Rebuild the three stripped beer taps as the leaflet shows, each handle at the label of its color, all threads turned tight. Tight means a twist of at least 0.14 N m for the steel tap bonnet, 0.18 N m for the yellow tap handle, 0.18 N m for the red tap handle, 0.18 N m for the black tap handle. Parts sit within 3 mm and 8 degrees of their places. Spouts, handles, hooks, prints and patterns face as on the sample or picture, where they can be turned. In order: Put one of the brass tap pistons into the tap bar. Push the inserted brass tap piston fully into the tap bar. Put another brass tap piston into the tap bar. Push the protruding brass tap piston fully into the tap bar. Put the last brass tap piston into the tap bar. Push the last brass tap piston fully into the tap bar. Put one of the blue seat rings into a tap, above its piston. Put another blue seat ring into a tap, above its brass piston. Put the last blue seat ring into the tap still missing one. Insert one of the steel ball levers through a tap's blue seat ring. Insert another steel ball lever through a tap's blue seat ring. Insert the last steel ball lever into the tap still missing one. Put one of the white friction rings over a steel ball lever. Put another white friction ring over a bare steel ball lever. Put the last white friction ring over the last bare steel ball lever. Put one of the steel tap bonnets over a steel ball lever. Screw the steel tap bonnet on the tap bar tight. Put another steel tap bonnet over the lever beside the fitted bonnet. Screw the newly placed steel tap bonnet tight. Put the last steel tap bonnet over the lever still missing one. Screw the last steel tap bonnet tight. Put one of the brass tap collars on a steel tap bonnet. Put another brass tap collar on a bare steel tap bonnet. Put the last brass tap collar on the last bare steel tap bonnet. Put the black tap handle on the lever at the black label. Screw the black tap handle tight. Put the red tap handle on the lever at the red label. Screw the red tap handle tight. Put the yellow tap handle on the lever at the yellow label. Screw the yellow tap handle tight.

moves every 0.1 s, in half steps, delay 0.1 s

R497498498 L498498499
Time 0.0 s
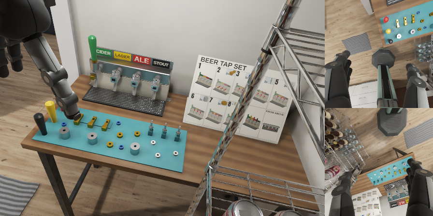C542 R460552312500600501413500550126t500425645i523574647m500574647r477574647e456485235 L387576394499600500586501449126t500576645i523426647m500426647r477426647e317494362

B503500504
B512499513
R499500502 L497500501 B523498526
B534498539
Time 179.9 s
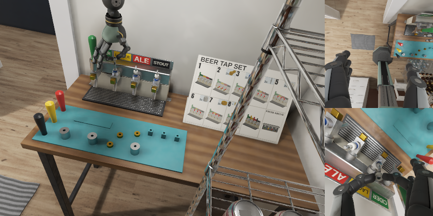C542 R465616449500600500418500443013t500484629i523579644m500514630r477578645e477518381 L357535439499600499599501483126t500576645i523426647m500426647r477426647e302454384

hold
hold
R499498494
R500498493
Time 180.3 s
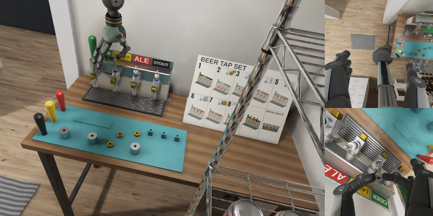C542 R465616450500600500418500443013t500484629i523579644m500514630r477578645e477518381 L356535439499600499599501483126t500576645i523426647m500426647r477426647e302454384

hold
hold
hold
hold
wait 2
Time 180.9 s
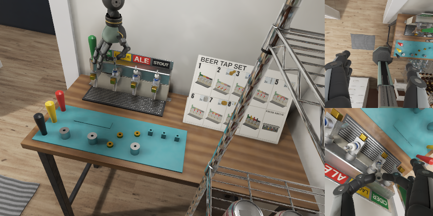C542 R465617449500600500418500443013t500484629i523579644m500514630r477578645e478518381 L356535439499600499599501483126t500576645i523426647m500426647r477426647e302454384

R499502494
R501506496
R501508496
R498508496
R498508496
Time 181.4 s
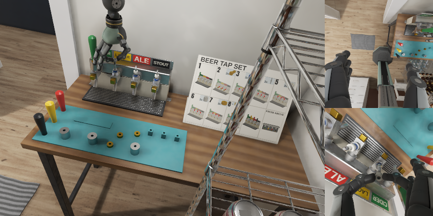C542 R465618449500600500418500443013t500484629i523579644m500514630r477578645e478519381 L357535439499600499599501483126t500576645i523426647m500426647r477426647e302454384

R498508496
hold
hold
hold
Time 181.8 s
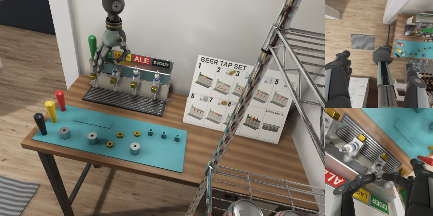C542 R465620449500600500418500443013t500484629i523579644m500514630r477578645e478520381 L356535439499600499599501483126t500576645i523426647m500426647r477426647e302454384

hold
R499498497
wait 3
R498514496
R498530496
R499530497
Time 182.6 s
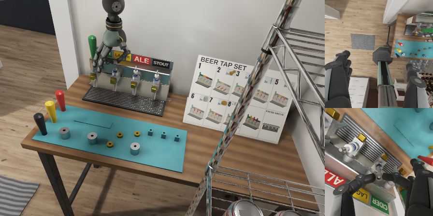C542 R465621449500600500418500443013t500484629i523579644m500514630r477578645e477521381 L356535439499600499599501483126t500576645i523426647m500426647r477426647e302454384

R498522499
hold
hold
R501498496
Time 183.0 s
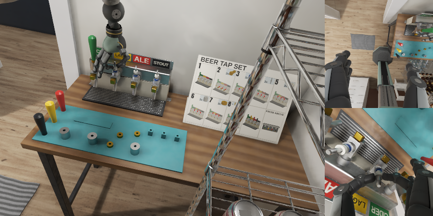C542 R465626449500600500418500443013t500484629i523579644m500514630r477578645e476524382 L357535439499600499599501483126t500576645i523426647m500426647r477426647e302454384

hold
hold
hold
Rt500502499m500497498
Rt500500501m500499500
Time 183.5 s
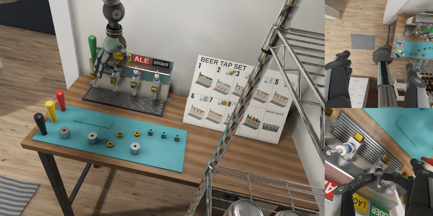C542 R465626449500600500418500443013t500484629i523579644m500514630r477578645e476524382 L357535439499600499599501483126t500576645i523426647m500426647r477426647e302454384

Rt500499500m500501500
hold
Rt500499500m500501500
Rt500498500m500501500
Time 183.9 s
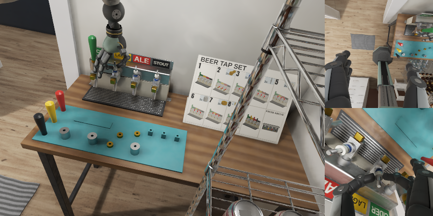C542 R465626449500600500418500443015t500483629i523579644m500516631r477578645e476524382 L356535439499600499599501483126t500576645i523426647m500426647r477426647e302454384

Rt500494500i500502499m500505500r500502499
Rt500491500i500512494m500509500r500512494
Rt500489500i500517490m500511500r500517490
Rt500488500i500516490m500511500
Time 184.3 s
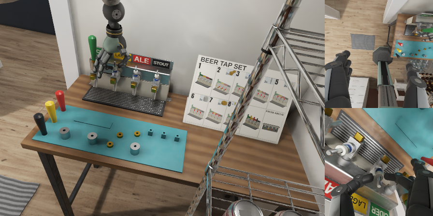C542 R465626449500600500418500443024t500478629i523582643m500520631r477582643e476524382 L356535439499600499599501483126t500576645i523426647m500426647r477426647e302454384

Rt500490501i500512491m500510501r500512491
Ri500508494m500506501r500508494
Ri500505496r500506495
Rt500498501i500503497r500504497
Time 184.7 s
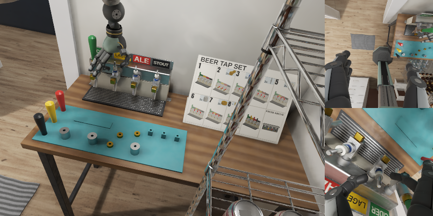C542 R465626449500600500418500443048t500467629i523601631m500532632r477599632e476524382 L356535439499600499599501483126t500576645i523426647m500426647r477426647e302454384

hold
Ri500501499
R498486496i500504496
R498466496i500504496
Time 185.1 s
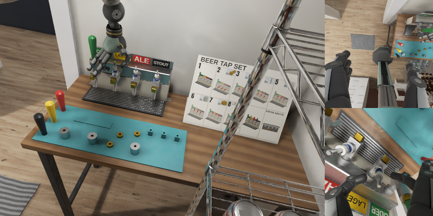C542 R465626449500600500418500443050t500465630i523599632m500532632r477602629e476524382 L356535439499600499599501483126t500576645i523426647m500426647r477426647e302454384

R497452486
R493448471i500502498
R492460456
R490476447
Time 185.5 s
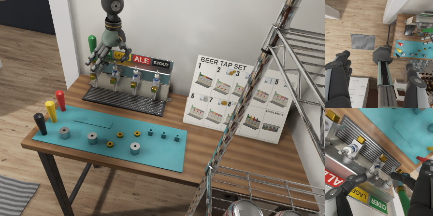C542 R464618446500600500418500443049t500465630i523600632m500532632r477602629e481519379 L356535439499600499599501483126t500576645i523426647m500426647r477426647e302454384

R492490451
R493496464
R493498478
R497498491
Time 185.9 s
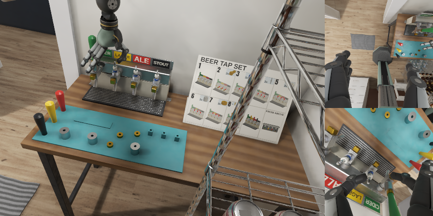C542 R463615437500600500418500443049t500465630i523600632m500532632r477602629e489517373 L357535439499600499599501483126t500576645i523426647m500426647r477426647e302454384

hold
hold
hold
Rt500499502i500501499m500502502r500499501
Rt500490510i500495504m500511509r500492506
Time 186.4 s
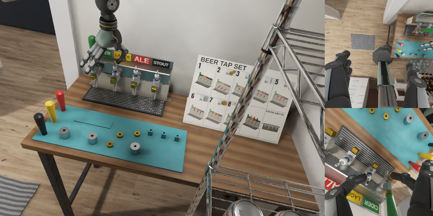C542 R463615436500600500418500443050t500465630i523599632m500532632r477602629e489517372 L357535439499600499599501483126t500576645i523426647m500426647r477426647e302454385

Rt500480514i500487509m500526514r500482512
Rt500469513i500480511m500533512r500476514
Rt500471507i500485508m500528506r500479511
hold
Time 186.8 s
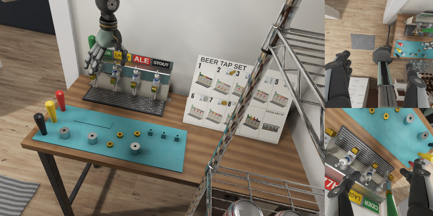C542 R463615436500600500418500443113t500436646i523579645m500567647r477580644e489517372 L357535439499600499599501483126t500576645i523426647m500426647r477426647e302454384

Rt500488499i500495502m500507500
hold
Rt500497499i500497501
R503504488500504500500t500503499i500495500m500496500r500495501e503498499
R513514470500510500500t500507500i500492500m500493500r500492501
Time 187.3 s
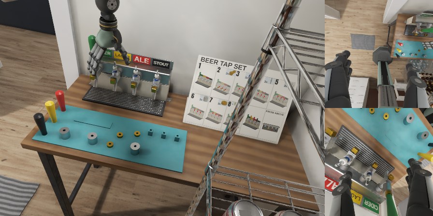C542 R463615436500600500418500442126t500425645i523575647m500574647r477574646e489517372 L357535439499600499599501483126t500576645i523426647m500426647r477426647e302454384

R525526449500518500500t500510499i500490499m500490499r500489500
R536538430500526500500t500510500i500490500m500490500r500489500
R540542423500528500500t500509500i500490500m500490500r500489500
R544544418500530500500t500507500i500490500m500490500r500490500
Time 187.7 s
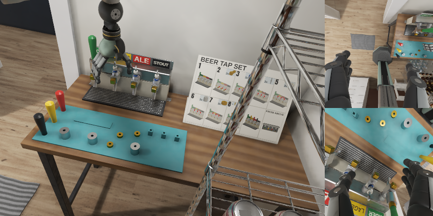C542 R468620426500600500411500454111t500435645i523563647m500563647r477562647e496519365 L356535439499600499599501483126t500576645i523426647m500426647r477426647e302454385

R542544420500530500500t500506500i500489500m500489500r500489500
R541542422500528500500t500506500i500489500m500489500r500489500
R539542422500528500500t500507499i500489500m500489500r500489500
R539542422500530500500t500508499i500488500m500489500r500489500e529512443
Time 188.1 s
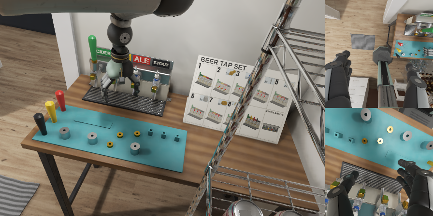C542 R479632407500600500403500477088t500443646i523549647m500549647r477548647e508525347 L357535439499600499599501483126t500576645i523426647m500426647r477426647e302454385

R540544421500530500500t500508500i500488500m500489500r500488500
R541544419500530500500t500509500i500488500m500488500r500488500
R540544421500528500500t500510500i500495500m500490500r500495500
R537542428500526500500t500510500i500495500m500495500r500495500
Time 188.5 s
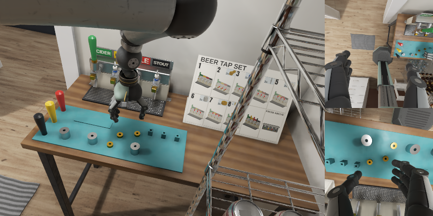C542 R488642390500600500400500500066t500452645i523535647m500536647r477534647e514528333 L357535439499600499599501483126t500576645i523426647m500426647r477426647e302454385

R533540438500524500500t500510500i500496500m500497500
R525538452501518498500t500510500
R515534467501512498500t500501500m500497500r500498500
R507528483500506500500t500505499i500496499m500496499r500496499
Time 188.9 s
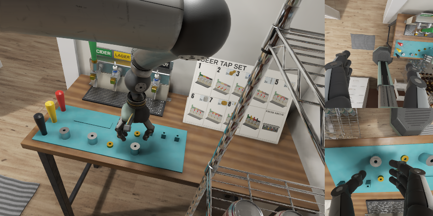C542 R495652378500600500401500516051t500463645i523531647m500532647r477531647e515530325 L357535439499600499599501483126t500576645i523426647m500426647r477426647e302454385

R500518493t500503500i500499500m500499500r500500499
R497506498r500500499
Rt500507499i500498500m500498500r500498500
Rt500502500i500501500m500501500r500501501
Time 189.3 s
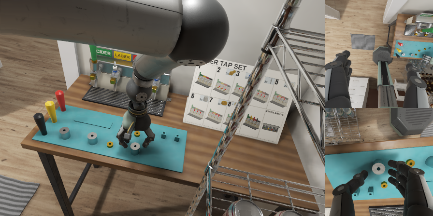C542 R495655377500600500401500517047t500466645i523530647m500530647r477530646e515532326 L357535439499600499599501483126t500576645i523426647m500426647r477426647e302454385

hold
Rr500502500
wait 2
R498498499
hold
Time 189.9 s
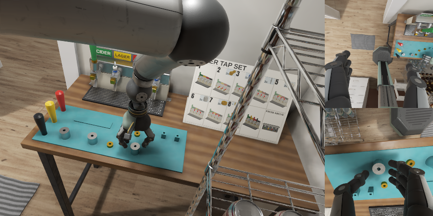C542 R495655376500600500401500517046t500467645i523531647m500531647r477531646e515532326 L357535439499600499599501483126t500576645i523426647m500426647r477426647e302454385

R497498501
hold
hold
hold
R499512494
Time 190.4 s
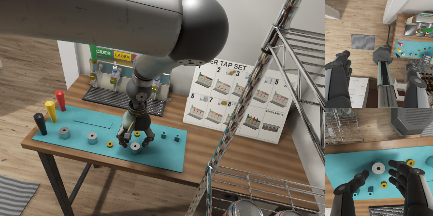C542 R495655377500600500401500517046t500467645i523531647m500531647r477531646e515532326 L357535439499600499599501483126t500576645i523426647m500426647r477426647e302454385

R498526492
R498530492
R498522496
R498512499e495502514
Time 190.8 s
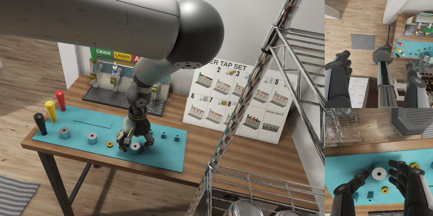C542 R495661376500600500401500517046t500467645i523531647m500531647r477531646e514534327 L357535439499600499599501483126t500576645i523426647m500426647r477426647e302454385

hold
hold
hold
hold
Rt500502500i500498500m500498500r500499500
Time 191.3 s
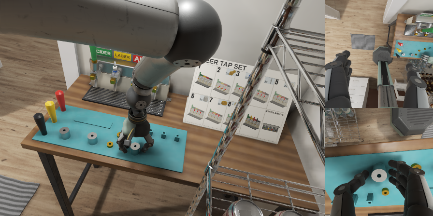C542 R495662376500600500401500517046t500467645i523531647m500531647r477531646e514534329 L357535439499600499599501483126t500576645i523426647m500426647r477426647e302454385

Rt500505500i500495500m500494500r500495500
Rt500509500i500491500m500491500r500492500
Rt500505500i500495500m500495500r500490500
Rt500505500i500495500m500495500r500495500
Ri500499500m500499500r500499500
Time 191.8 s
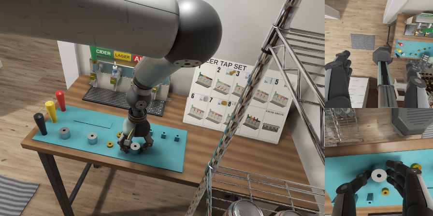C542 R495662376500600500401500517033t500474645i523524647m500524647r477523646e514534329 L357535439499600499599501483126t500576645i523426647m500426647r477426647e302454385

Rt500505498i500498499m500497499r500500499
Rt500510497i500496499m500494498r500497499
R498494499t500513496i500494499m500492498r500495499
R497472501
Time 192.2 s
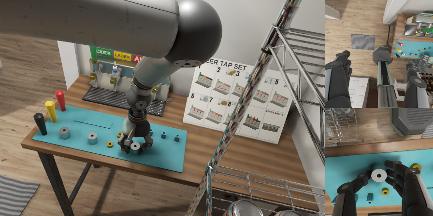C542 R495662376500600500401500517030t500476644i523521646m500524647r477522646e514534329 L357535439499600499599501483126t500576645i523426647m500426647r477426647e302454385

R499450504501496498500i500496499m500488497r500496499
R502442518500484500500i500497499m500486496r500497499
R505446532500472500500m500485496
R507454539500466500500
